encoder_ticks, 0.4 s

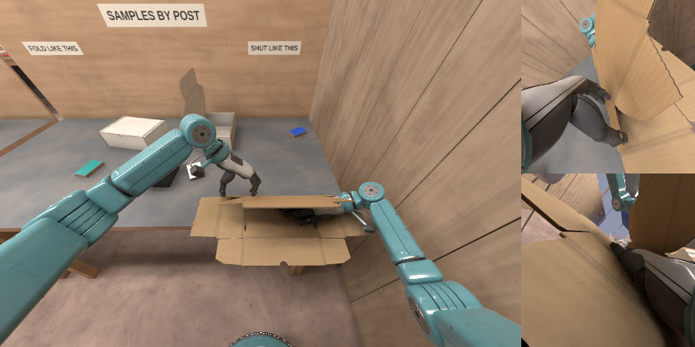R joints 35 20 -10 72 86 -89 -86, 497 -156 725, 0 45 -89, -1 89 45, 29, tips 55 104 75, 27 143 97, 5 153 102. L joints 72 23 -55 89 74 -86 -23, 524 68 856, -9 15 -98, -20 97 17, 75, tips 15 -2 124, 21 -93 126, 4 -91 125. Torso joints 217. Base. Head 0 45. Camera 187 0 1273, 71 0 -71, 0 -100 0
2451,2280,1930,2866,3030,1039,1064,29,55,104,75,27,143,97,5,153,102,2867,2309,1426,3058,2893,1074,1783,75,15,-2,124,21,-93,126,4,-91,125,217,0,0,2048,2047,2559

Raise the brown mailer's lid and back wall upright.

2446,2282,1918,2870,3004,1050,1068,14,56,103,76,25,136,104,5,144,111,2886,2293,1485,2915,2982,1043,1822,76,15,-2,124,21,-92,125,4,-92,125,217,0,0,2048,2047,2559
